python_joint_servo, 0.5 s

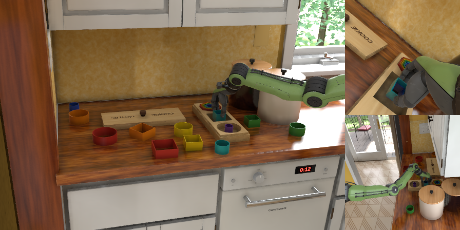R joints 44 43 50 -77 51, 549 -642 57, 0 -2 -100, 22 -98 2, 38, tips 16 19 125, 24 72 125, 7 70 126, -10 43 55. Torso joints 750. Base. Camera 997 885 710, -15 -91 -39, -99 15 2
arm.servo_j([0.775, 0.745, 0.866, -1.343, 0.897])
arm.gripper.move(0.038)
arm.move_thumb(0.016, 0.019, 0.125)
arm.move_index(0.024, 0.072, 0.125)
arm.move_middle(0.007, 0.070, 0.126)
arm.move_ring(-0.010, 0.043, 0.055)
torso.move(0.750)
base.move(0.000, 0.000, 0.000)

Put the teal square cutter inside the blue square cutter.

arm.servo_j([0.768, 0.740, 0.850, -1.322, 0.905])
arm.gripper.move(0.023)
arm.move_thumb(0.016, 0.032, 0.122)
arm.move_index(0.023, 0.066, 0.124)
arm.move_middle(0.006, 0.063, 0.124)
arm.move_ring(-0.010, 0.043, 0.056)
